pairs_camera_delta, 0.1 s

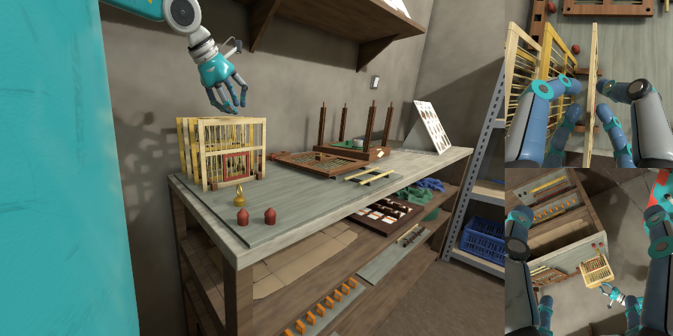R 354 -51 -112, -48 62 62, -71 -69 14, 126, tips 0 -73 123, 72 0 123, 0 72 123, -72 0 123. L -45 -162 520, 42 64 64, 91 -29 -31, 26, tips 0 19 123, 20 0 123, 0 -20 123, -20 0 123. Base. Head 55 16. Camera 215, 0 -96 -28

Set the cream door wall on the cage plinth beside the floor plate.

R: position x=+0 y=+0 z=+0 thumb thumb_x=+0 thumb_y=+0 thumb_z=+0 middle middle_x=+0 middle_y=+0 middle_z=+0 | L: position x=+0 y=+1 z=+0 rotation rx=+0.2 ry=+0.0 rz=+0.1 grip=+1 thumb thumb_x=+0 thumb_y=+0 thumb_z=+0 index index_x=+1 index_y=+0 index_z=-1 middle middle_x=+0 middle_y=-1 middle_z=-1 ring ring_x=-1 ring_y=+0 ring_z=-1 | base forward=+0 left=+0 turn_left=+0.0
